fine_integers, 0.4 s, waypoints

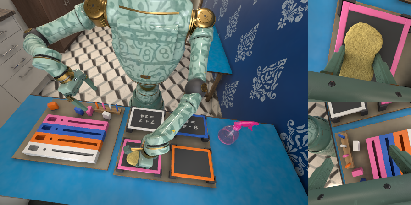R 387 -223 218, -1 42 -91, 100 0 -1, 110. L 578 34 70, 0 -30 -95, -100 0 0, 52. Base. Camera 765 74 724, -62 -1 -79, -10 99 7
38687,-22331,21800,-19798,-19712,-4286,10968,57793,3417,7034,20592,-20523,3106,5165,0,0,0

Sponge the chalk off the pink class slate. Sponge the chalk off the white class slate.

38689,-22324,21811,-19879,-19534,-4231,10968,53793,3215,6834,20631,-20468,3164,5028,37,-24,1
